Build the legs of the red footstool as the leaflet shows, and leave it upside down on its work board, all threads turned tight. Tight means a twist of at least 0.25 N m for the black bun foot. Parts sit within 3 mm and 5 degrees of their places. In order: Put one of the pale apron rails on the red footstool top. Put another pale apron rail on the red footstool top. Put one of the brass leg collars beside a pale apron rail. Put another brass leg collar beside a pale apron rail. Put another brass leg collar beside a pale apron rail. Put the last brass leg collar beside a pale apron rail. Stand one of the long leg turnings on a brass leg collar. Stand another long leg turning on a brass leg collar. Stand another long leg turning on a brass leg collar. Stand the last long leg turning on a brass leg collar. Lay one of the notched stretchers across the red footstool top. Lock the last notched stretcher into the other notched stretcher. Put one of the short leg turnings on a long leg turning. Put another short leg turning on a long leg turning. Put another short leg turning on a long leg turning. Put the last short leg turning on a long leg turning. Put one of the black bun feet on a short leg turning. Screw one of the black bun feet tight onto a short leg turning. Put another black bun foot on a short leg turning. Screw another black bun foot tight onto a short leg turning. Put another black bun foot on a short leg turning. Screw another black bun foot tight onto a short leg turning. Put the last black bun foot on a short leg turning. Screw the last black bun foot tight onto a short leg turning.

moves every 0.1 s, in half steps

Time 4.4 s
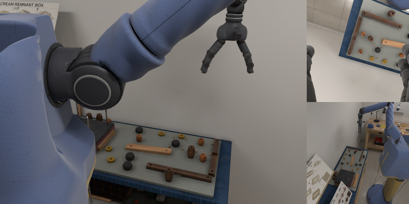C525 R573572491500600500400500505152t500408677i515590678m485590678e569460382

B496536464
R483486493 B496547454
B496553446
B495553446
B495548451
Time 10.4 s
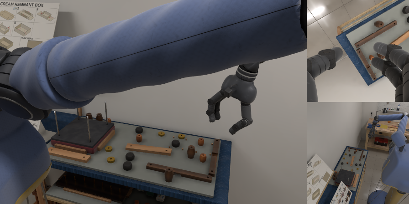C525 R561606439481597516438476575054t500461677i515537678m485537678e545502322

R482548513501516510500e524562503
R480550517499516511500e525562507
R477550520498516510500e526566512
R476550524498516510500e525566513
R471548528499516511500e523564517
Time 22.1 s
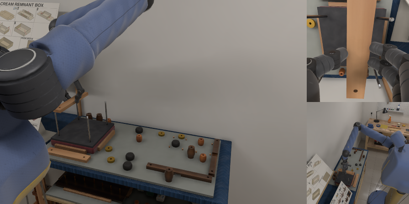C525 R394633550500600500406500533036t500471676i515529678m485529678e484508504

hold
hold
hold
R488500510499500498500
R477504522
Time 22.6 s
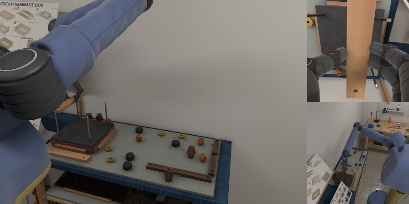C525 R393633551500600500405500532036t500471676i515529678m485529678e482508505

R467508532500500497500
R462508538499500496500
R460508543499500496500
R462510541500500497500e440510523
R471514528500500497500
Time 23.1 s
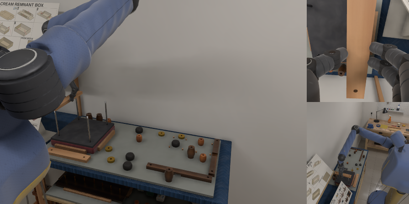C525 R384636561503600499405503532036t500471676i515529678m485529678e468511511

R483514514
R494508505
R497500500
hold
hold
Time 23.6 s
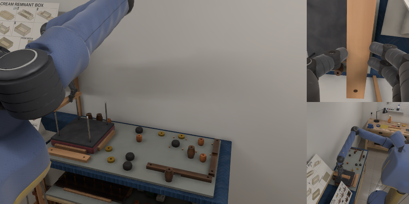C525 R382639564504600499405504532036t500471676i515529678m485529678e465512513

R496498498
R496502498
R496506498
R496506498
R496506498
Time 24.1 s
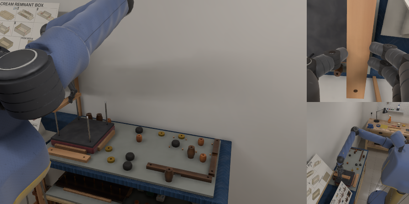C525 R381640564504600499405504532036t500471676i515529678m485529678e464513513

R496506498
R496506498
R497506500
R497506500
R496506498
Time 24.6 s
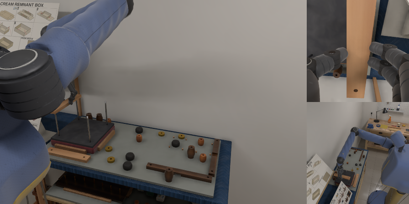C525 R381642564504600499405504532036t500471676i515529678m485529678e464515513

R497506497
hold
hold
R496498498
R496492498
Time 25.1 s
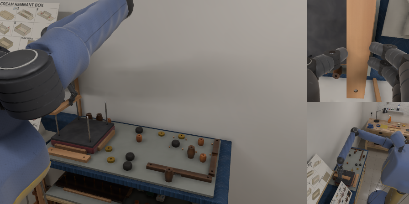C525 R381644564504600499405504532036t500471676i515529678m485529678e464516514

R497490497
hold
R497498497
R496504498
R496504498
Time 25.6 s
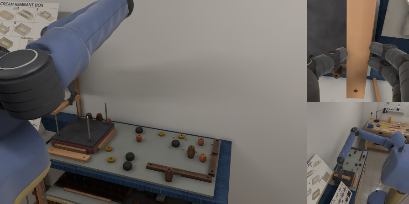C525 R381643564504600499405504532036t500471676i515529678m485529678e464516514

hold
hold
R500512497501500504500
R502528496504498507500
R500544497502500506500
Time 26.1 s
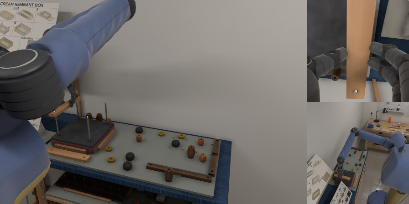C525 R381647564501600500405501531036t500471676i515529678m485529678e467519514

R499554498e502538509
R496560498e494540511
R496560498e495540510
R497560497
R499558496
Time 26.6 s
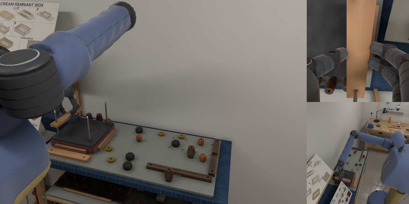C525 R381662564500600500405500531036t500471676i515529678m485529678e466529516

R497558497
R497554497
R497544497
R497530497t500516495i500487496m500486496
R497514497t500505499i500495499m500495499e494510502
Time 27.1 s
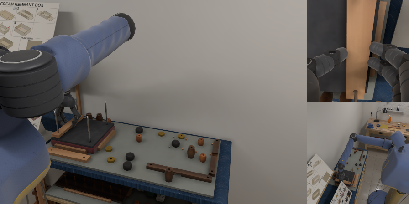C525 R382677564500600500405500531036t500471676i515529678m485529678e465539518

R497502497t500499500i500501500m500501500
R497498497t500498500i500502500m500502500
Rt500498500i500503500m500503500
Rt500497500i500504500m500504500
Rt500495500i500505500m500505500
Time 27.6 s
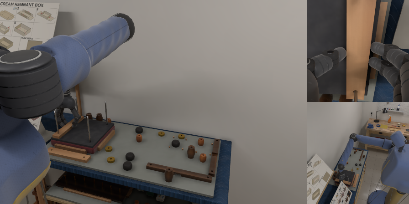C525 R381678563500600500405500531043t500467677i515533678m485533678e464539518

hold
Rt500497500
R497494500
R497480500
R499460498
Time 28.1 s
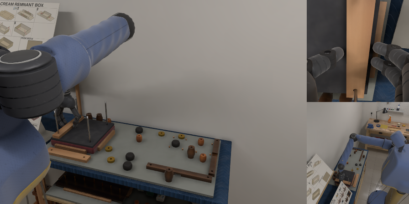C525 R381677564500600500405500531052t500462677i515536678m485536678e465538518

R499434498
R497412497500498500500e508446491
R496396498e505432488
R495388494500494500500e505428485
R491390484499480498500e506426482
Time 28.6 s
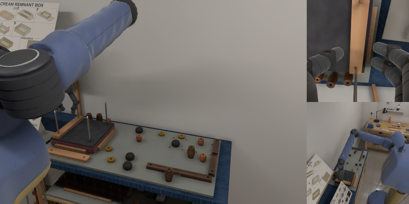C525 R381652563499600501404499529052t500462677i515536678m485536678e468521514

R486400472499466498500t500499500i500501500m500501500e501428480
R484422461499454498500e497436481
R480442456497444500500e494444484
R479460452497440500500
R478472450499438498500
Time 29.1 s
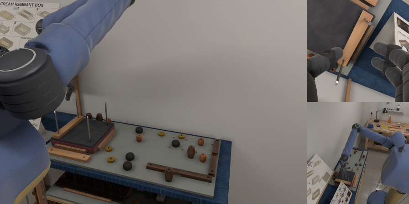C525 R378633554500600501401500489053t500462677i515537678m485537678e467503509

R478482450500438500500
R478488450498438501500e489472491
R479492449497438500500
R477496449500438500500
R478500450500438500500
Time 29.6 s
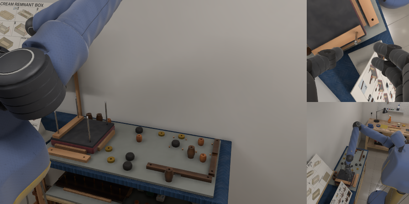C525 R372630539500600501429500430053t500461677i515537678m485537678e464495506

R479504449497438500500e482482497
R478512450498436501500e479486500
R478516450500438500500
R479526449500440500500
R479538452500440500500
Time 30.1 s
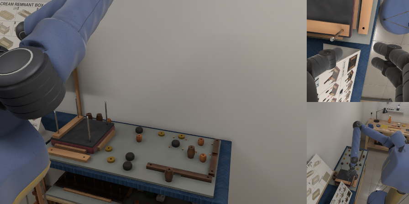C525 R367634525500600501481500402053t500461677i515537678m485537678e458491506

R480560456500446500500e470526518
R483580462498454501500e468544525
R488596474498468501500e472564532
R494604487500484500500e476578534
R498602494e479582531
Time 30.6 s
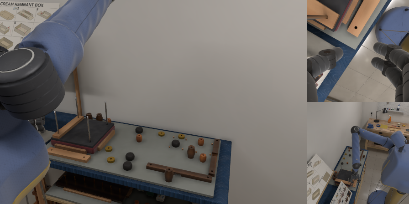C525 R363658517500600500518500402053t500461677i515537678m485537678e448505514

R497590497e485576526
R497564497e492556518
R497540497e498536510
R497516497
hold
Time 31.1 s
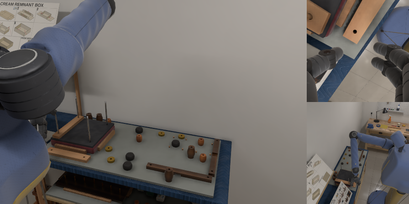C525 R363674517500600500518500402053t500461677i515537678m485537678e445518518

R499498498
hold
hold
hold
R497512497
R496526495
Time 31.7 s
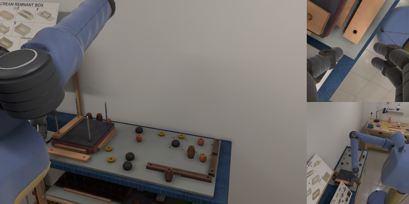C525 R363675516500600500518500402053t500461677i515537678m485537678e445519518

R496542495
R496550498e505560512
R496548498e518576511
R499540498e519564507
R500528497
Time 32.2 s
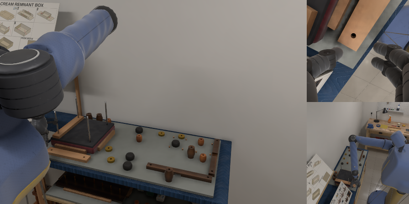C525 R363688516500600500518500402053t500461677i515537678m485537678e447534521

R502516496
R509506492
R522500489
R532498488
R535498488
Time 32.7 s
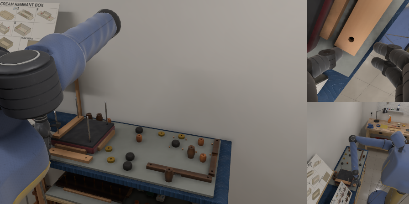C525 R368690514500600500518500402054t500461677i515537678m485537678e451536520

R535498488
R535498485e529494494
R534498487
R534498487
R535500485
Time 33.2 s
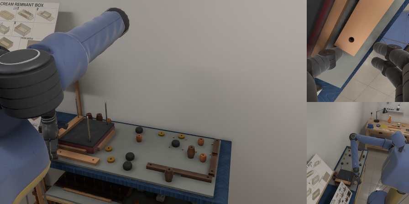C525 R378690511499600500518500402054t500461677i515537678m485537678e460534518

R534498487
R534498487e550516488
R534498487e563534485
R535498485e553524485
R535498488
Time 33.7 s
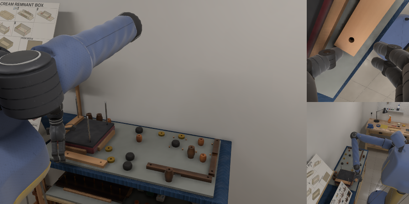C525 R388690508499600500518500402054t500461677i515537678m485537678e473538515

R532498488
R531498487
R529498488
R528496489
R516482494t500499500
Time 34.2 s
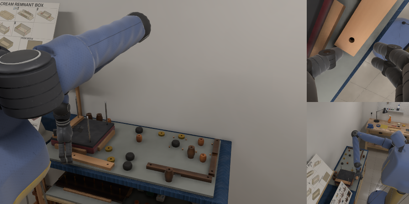C525 R397690505499600500518500402054t500461677i515537678m485537678e482537512

R502466499
R497448500e508460491
R500440497500502500500t500501500e509448486
R515444495500512500500t500501500e527454479
R533456492499524498500
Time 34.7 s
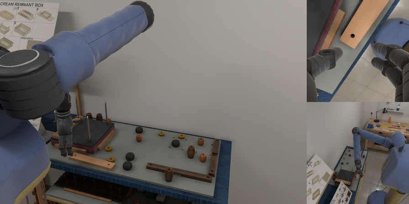C525 R400677504499600501514501401054t500461677i515537678m485537678e485526508

R549474489499530498500
R555492490500532500500
R553498491500534500500
R550498488500534500500e558500466
R550498488499532498500e564512463
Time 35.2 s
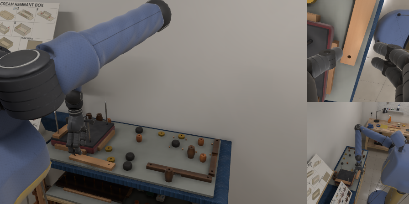C525 R415674502499600501483500401054t500461677i515537678m485537678e501524499

R549498489499532498500e580540455
R542498490500528500500e567538458
R532500491500520500500
R516498497502510499500
R502498499500504497500
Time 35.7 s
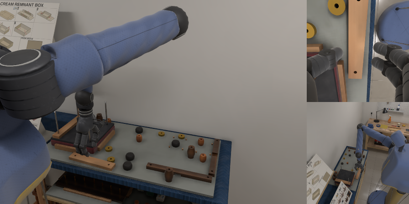C525 R425674500499600501462500408053t500461677i515537678m485537678e515530491

hold
hold
R500510500500498500500
R501526502500496500500
R500540500
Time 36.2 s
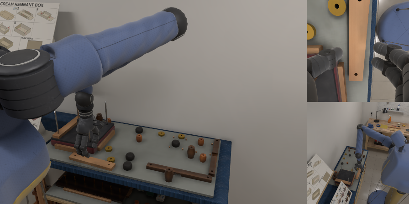C525 R426677500500600500463500407053t500461677i515537678m485537678e515532492

R498550501
R498548501
R496540498t500504500i500496500m500496500e510552496
R496528498t500512500i500488500m500488500
R497516497t500512500i500488500m500488500
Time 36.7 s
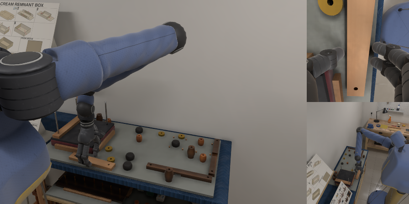C525 R426690501500600500463500407044t500466677i515533678m485533678e515544493

R499504498t500503499i500497499m500498499
Rt500508497i500495498m500495498
Rt500517494i500488496m500488496
Rt500521492i500485495m500484495
Rt500520493
Rt500521493i500483495m500483495
R496496498
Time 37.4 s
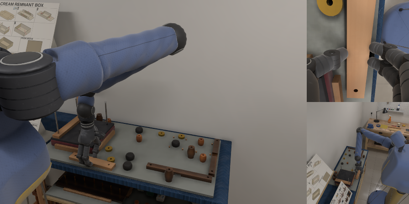C525 R426690501500600500463500407036t500471676i515529677m485529677e515545493

R496482498
R497462500
R499436498
R499414498e515434481
R496398498e511420480
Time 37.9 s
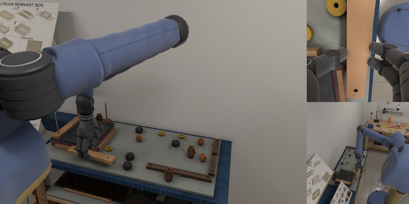C525 R426678501500600500463500407036t500471676i515529677m485529677e517535491

R497390500e513416473
R495388504500502500500e514416467
R495388510500508500500e508416467
R491394523499524498500e505426472
R485406537499538498500e499440480
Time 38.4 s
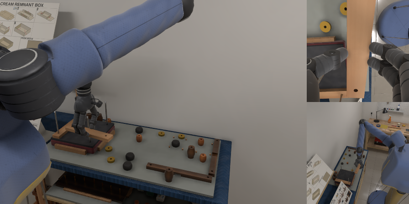C525 R425648503500600501455501411036t500471676i515529677m485529677e518512483

R482428550499550498500e491458492
R480448557500556500500e487474501
R479466558500560500500e484488509
R479476558500562500500e481498514
R479484558500560500500e479504518
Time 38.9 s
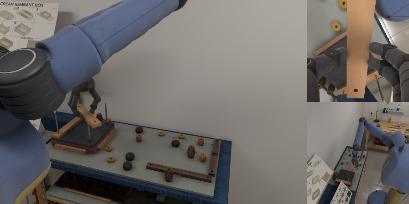C525 R420634518500600500415500447036t500471676i515529677m485529677e512504485

R479488558502560499500
R479492558502562499500
R479494558502562499500
R479494558500560500500e477516522
R480494557501558502500e480516520
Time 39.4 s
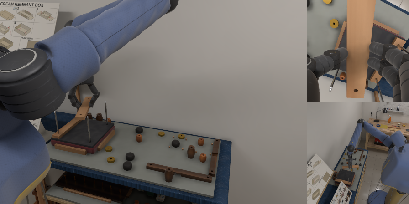C525 R415633535500600500400500503036t500471676i515529677m485529677e505507492

R483494547503548500500e483514517
R486496533502536499500
R492496515502520499500
R495496504
hold
